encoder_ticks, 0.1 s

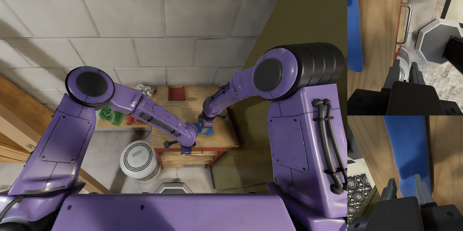R joints 131 -7 6 105 12 -29 -78, 475 -178 908, 0 3 -100, 100 0 0, 40. L joints 112 -4 53 108 -67 -55 28, 343 -61 909, 7 -4 -100, -100 0 -7, 24. Torso joints 825. Base. Head 0 54. Camera 123 0 1531, 58 0 -81, 0 -100 0
3534,1972,2111,3241,2189,1714,1159,40,3324,2005,2655,3280,1281,1422,2364,24,825,0,0,2048,2047,2666

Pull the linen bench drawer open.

3536,1967,2111,3240,2190,1712,1164,48,3335,1978,2644,3289,1242,1436,2413,27,825,0,0,2048,2047,2665
